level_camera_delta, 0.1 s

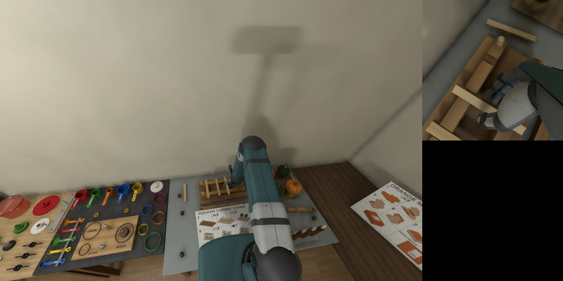R 125 959 551, -60 77 22, 80 58 17, 27, tips 15 26 124, 24 68 125, 7 67 125. Base. Camera 1033, 0 68 73, 100 0 0

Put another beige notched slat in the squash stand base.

R497500499500499500499t500500500i500500501m500499500 B500500500
